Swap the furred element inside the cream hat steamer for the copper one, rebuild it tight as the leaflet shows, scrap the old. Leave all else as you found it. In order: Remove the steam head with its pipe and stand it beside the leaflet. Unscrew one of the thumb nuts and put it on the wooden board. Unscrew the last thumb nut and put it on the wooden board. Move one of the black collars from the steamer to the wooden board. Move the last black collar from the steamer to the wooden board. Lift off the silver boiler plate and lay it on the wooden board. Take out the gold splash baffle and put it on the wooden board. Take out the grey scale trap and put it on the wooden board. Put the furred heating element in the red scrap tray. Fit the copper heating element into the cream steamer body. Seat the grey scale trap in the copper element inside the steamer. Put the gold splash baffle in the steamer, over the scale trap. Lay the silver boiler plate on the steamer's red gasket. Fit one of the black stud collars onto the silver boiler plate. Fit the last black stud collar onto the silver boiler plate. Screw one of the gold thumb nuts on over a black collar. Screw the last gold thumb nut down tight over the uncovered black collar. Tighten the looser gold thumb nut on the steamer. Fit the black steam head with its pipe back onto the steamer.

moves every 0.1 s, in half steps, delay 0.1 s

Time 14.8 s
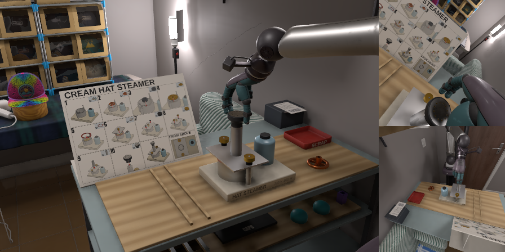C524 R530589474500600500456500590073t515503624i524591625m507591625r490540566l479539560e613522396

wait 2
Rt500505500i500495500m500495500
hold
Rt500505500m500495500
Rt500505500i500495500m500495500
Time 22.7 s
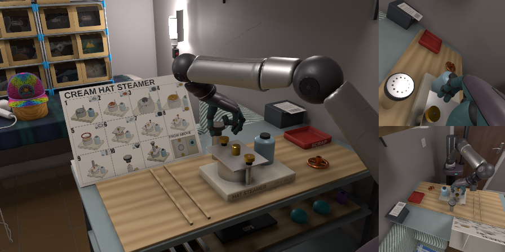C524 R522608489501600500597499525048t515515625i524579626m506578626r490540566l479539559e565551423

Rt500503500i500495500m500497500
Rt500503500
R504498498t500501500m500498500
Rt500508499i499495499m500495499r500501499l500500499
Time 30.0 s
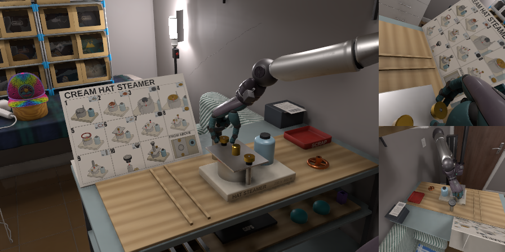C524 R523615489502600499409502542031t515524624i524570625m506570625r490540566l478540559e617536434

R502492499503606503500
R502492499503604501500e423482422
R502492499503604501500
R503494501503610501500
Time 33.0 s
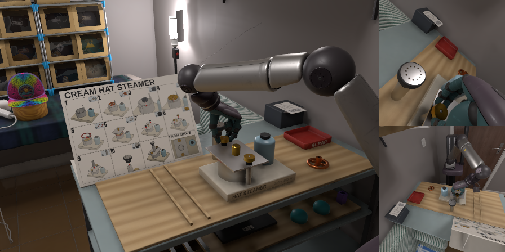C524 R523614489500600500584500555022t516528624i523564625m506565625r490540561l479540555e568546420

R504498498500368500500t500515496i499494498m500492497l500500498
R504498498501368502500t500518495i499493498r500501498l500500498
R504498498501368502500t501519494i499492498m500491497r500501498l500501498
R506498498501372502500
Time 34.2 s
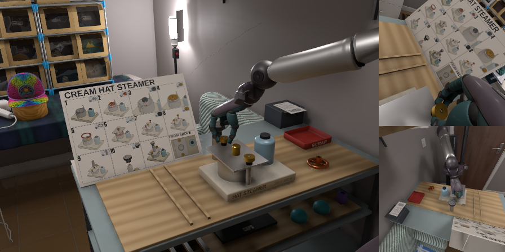C524 R523614488502600501411501545021t516529624i524564625m506565625r490543556l478542551e612531426

R505496502497370503500
R505496502497368503500
R505498502496368502500
R503498503496368502500
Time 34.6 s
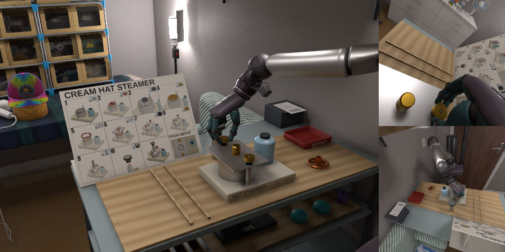C524 R523614489501600501404501471021t516529624i524564625m506565625r490543556l478542551e621548448

R503498503496372500500t499518494
R504498500496406500500
hold
hold
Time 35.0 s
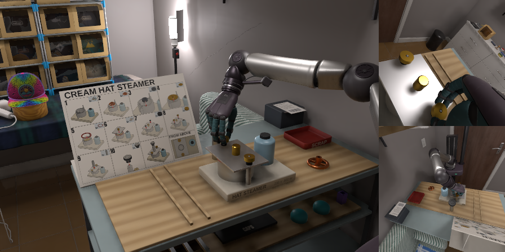C524 R523614489500600500445500417021t517529624i524564625m506565626r490543556l478542551e606566461

hold
Rt498512497i499494498m500493497
R502498499500500500500
Rt499506498i500497499m500496498
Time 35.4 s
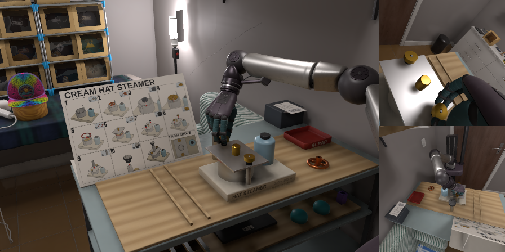C524 R523614489500600500446500416021t515529624i524564625m506565626r490543556l478542551e606566461

Rt501501500i500499500m500499500
Rt501498500i500502500m500502500
Rt500497500i500504500m500504500
Rt500497500i500504500m500504500
R504500498t500497500
Rr500498503l500499501
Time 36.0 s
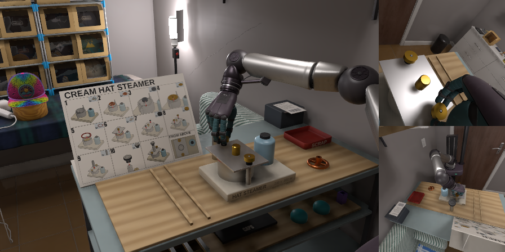C524 R523614489500600500446500416029t516525624i524568625m506570626r490543556l478542551e605566461

Rt499499500r500498506l500498505
R502498499500518500500r500499504l500499504
R502498499500560500500i500501500r500500503l500500505
R502498499500598500500r500500502l501499504
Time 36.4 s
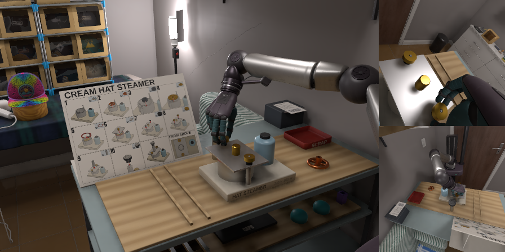C524 R523614489500600500441500419031t515524624i524569625m506570626r490541561l478540555e606566461

R504496498500622500500l501499504
R503498497501630502500r500500502e573396416
R501498497501632502500m500500499r500500502
R501500497501632502500r500500502l500500501
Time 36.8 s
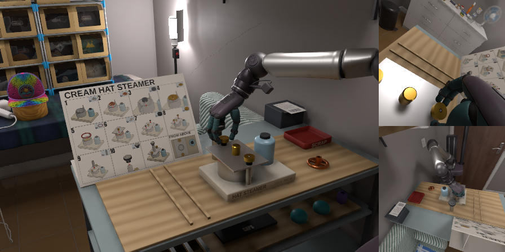C524 R523614489501600500403501475032t515524624i524570625m506570626r490541563l479539559e620552452

R502500499503630501500r500500502
R502500499503626501500
R502496499503618501500
R502492499503610503500
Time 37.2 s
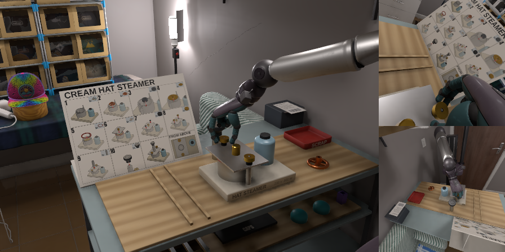C524 R523615489502600499412502548032t515524624i524570625m506570625r490541565l479539560e616534431

R502492499503604503500r500499501
R502492499503602501500
R501492502503604501500e428500455
R501492502504614500500e424512476
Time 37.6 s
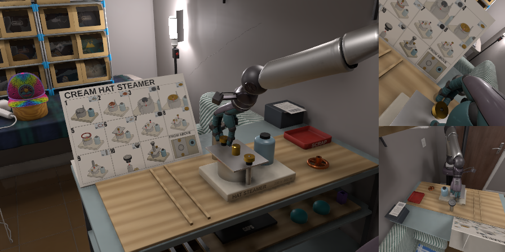C524 R523615488500600498456502590032t515524624i524570625m506570625r490540566l479539560e601528414

R501494502504624498500
R501494502504630498500
R500496500503632497500
R500496500503632497500
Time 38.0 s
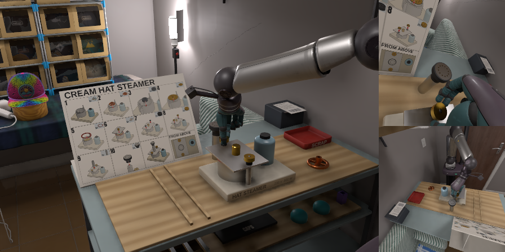C524 R523614489499600499526501597032t515524624i524570625m506570625r490540566l479539560e588531412

R501498497501632497500
R501498497501632497500
R501498497499622498500
R501500497499584498500
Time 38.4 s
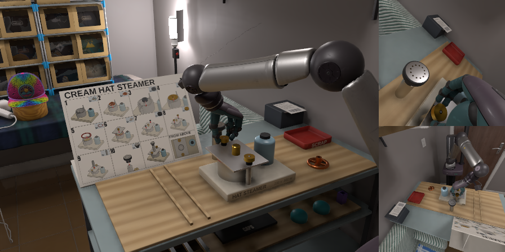C524 R523614489499600500586500550032t515524624i524570625m506570625r490540566l479539560e571542417

R503500497499544498500
hold
R504498498
hold
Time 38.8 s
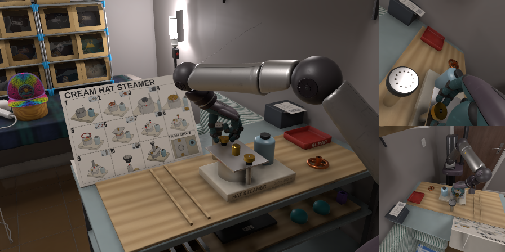C524 R523614489500600500597500525032t515524624i524570625m506570625r490540566l479539560e564551422

Rt500501500i500498500
Rt500505500i500495500m500496500
Ri500495500
Rt500505500i500494500m500496500
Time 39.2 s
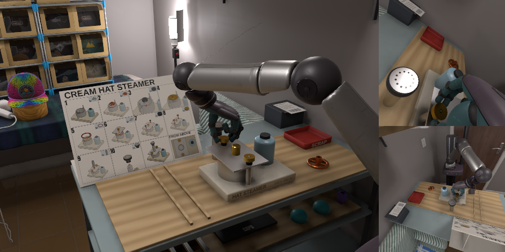C524 R523614489500600500597500525027t515526624i524567626m506569625r490540566l479539560e563551423

Rt500499500i500494500m500496500
Ri499499500m500498501
Rt501508498i499496498m500498499r500500499l500500499
Rt501517496i498494498m500496498r500500497l501500497
Rt502521494i499491497m500493497
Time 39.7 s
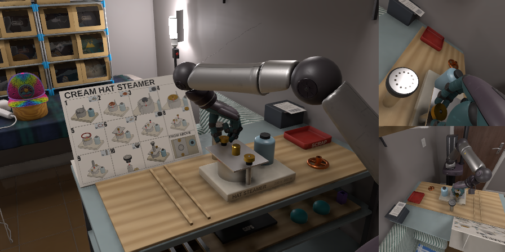C524 R523614489500600500597500525024t515526624i524564626m506566626r490540566l479539560e563551423

R504498498501474502500r500500497
R504498498501432502500i498489497m499492497r500500497l501500497
R504496498500394500500t501518495i498490497r500500497e572422454
R504496498500376500500r500500497
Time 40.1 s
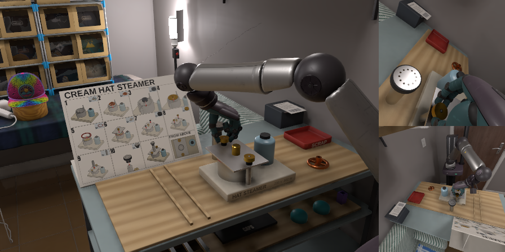C524 R522614489500600500592500538021t516529624i524564625m506566625r490540562l479539556e566548420

R506498498500370500500m500492497r500500497l500500498
R506498498500368500500
R506498499501368502500
R506498499501368502500t500519494r499501498l500501498
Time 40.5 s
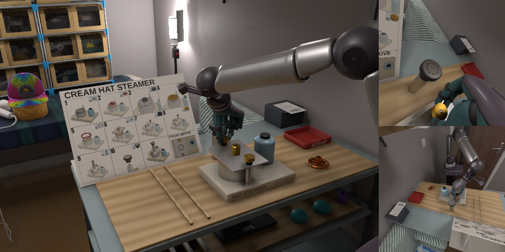C524 R523614489500600499542501591021t516528624i524564625m506565625r491539559l479539553e581534413

R506498499503374501500
R506498499503384501500
R506498499501392502500r500502499l500501499
R507498501501398502500
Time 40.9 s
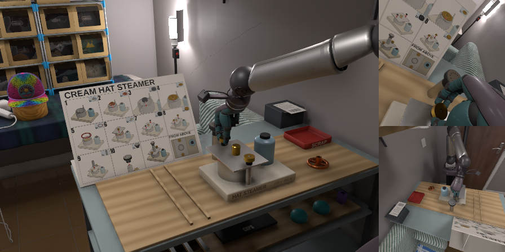C524 R523614488501600499469501595021t516529624i524564625m506565625r490540557l479540552e597528411

R505498502501398502500e581516578
R505500502501396502500
R505498502499388503500r500501499l500501500
R506498504497380503500
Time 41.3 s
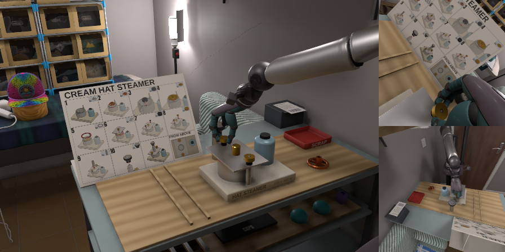C524 R523614488502600500420501560021t515529624i524564625m506565625r490542556l478541551e610530422

R504496505497372503500
R504496505497368503500
R503496503497368503500
R503496503497368503500
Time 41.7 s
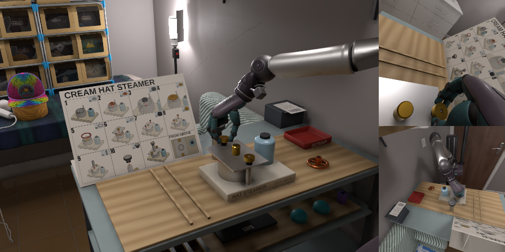C524 R523614488502600501400502492021t515529624i524564625m506565625r490543556l478542551e620544444

R503498503497368503500
R503498503498384501500
R503498501498424501500t499518494
hold
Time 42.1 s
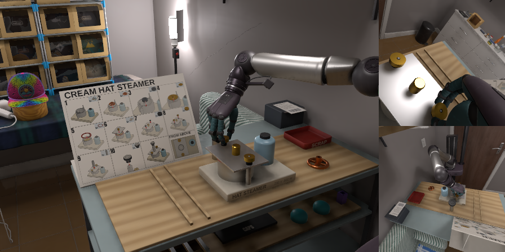C524 R523614489500600501434500425021t516529624i524564625m506565625r490543556l478542551e610562459

hold
hold
hold
Rt500511497i499494498m500495498
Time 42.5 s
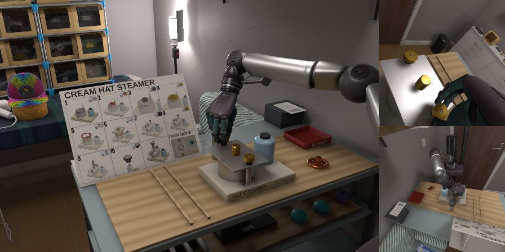C524 R523614489500600500446500416021t515529624i524564625m506566625r490543556l478542551e605565461

Rt500502500i500499500m500499500
Rt500498500i500502500m500502500
Rt500496500i500504500m500504500
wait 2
Rt500498500i500502500m500499500r500499502l500499502
Rt500499500m500499500r500499504l501498503
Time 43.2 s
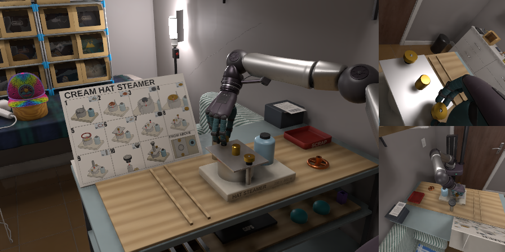C524 R523614489500600500446500416030t515525624i524568625m506570625r490543556l478542551e605565461

R502498499500516500500m500500501r500497505l501498506
R502498499500556500500m500501500r500499506l500499503
R502498499500594500500e586436467
R504498498500620500500r500500504l500500502
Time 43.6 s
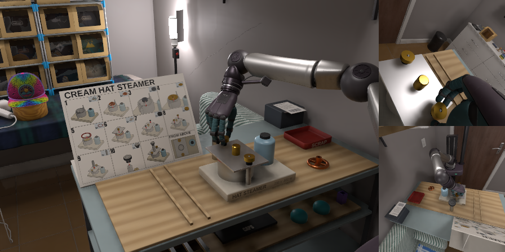C524 R523614489500600500438500422031t515524624i524570625m506570626r490540561l479540556e608563460

R503498497500630500500
R503498497501632502500r500500502
R503498497501632502500l500500502
R504500498501630502500
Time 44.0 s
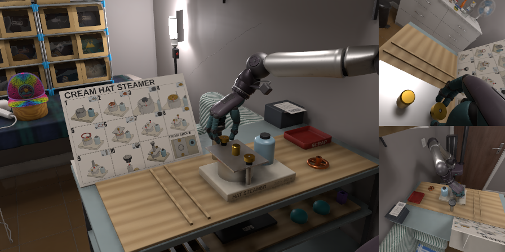C524 R523614489501600500401501483031t515524624i524570625m506570625r490540565l478540558e620547448

R502500499501626502500
R502498499503618501500
R502494499503610503500l501499501
R502492499503604503500
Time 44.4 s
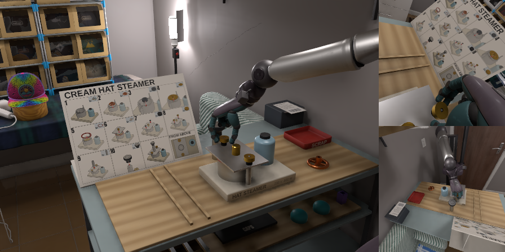C524 R523615489502600498416502554031t515524624i524570625m506570625r490540566l478540559e612531425

R502492499503602501500
R501492502504604500500e429502452
R501492502504612498500
R501494502504622498500
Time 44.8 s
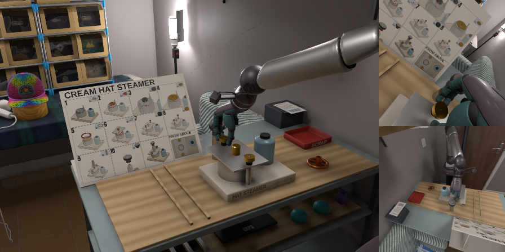C524 R523615488500600498462502592031t515524624i524570625m506570625r490540566l479539560e599528412

R501494502504630498500
R500496500504632498500
R500496500503634497500
R499498498501634497500
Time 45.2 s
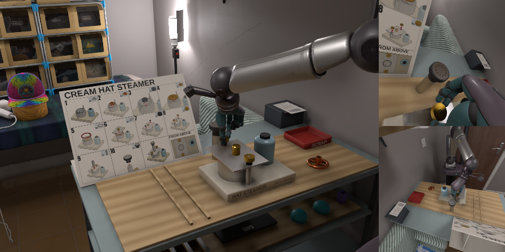C524 R523614489499600499533501594031t515524624i524570625m506570625r490540566l479539560e584533412

R501498497501632497500
R501498497499624498500
R501498497499588498500
R501500497499548498500
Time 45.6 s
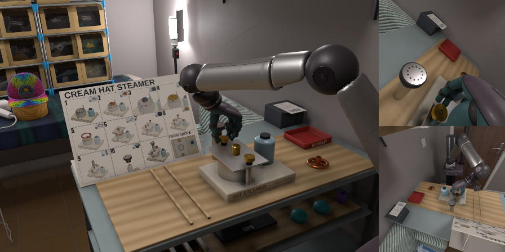C524 R523614489499600500590500544031t515524624i524570625m506570625r490540566l479539560e567546419

hold
hold
R504498498
hold
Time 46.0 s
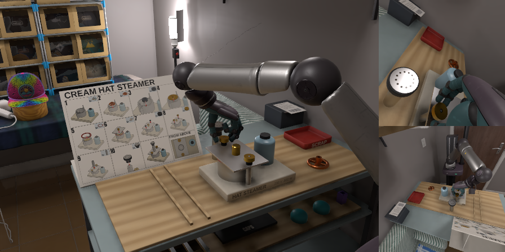C524 R522614489500600500597500524031t515524624i524570625m506570625r490540566l479539560e563551422

Rt500505500i500495500m500495500
hold
Ri500494500
Rt500499500i500494500m501500500
Rt500504499i499498499m500498499
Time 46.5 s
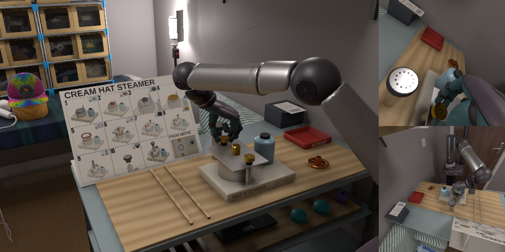C524 R523614489500600500597500524024t515527625i524565626m506567625r490540566l479539560e563551422

Rt501511497i499495498m500495498r500500498l500501498
Rt501515496i499495498m499493498r500500497l501500497
Rt501513497i499494498
R504498498500476500500r500500497l501500497
R504498498500436500500r500500497
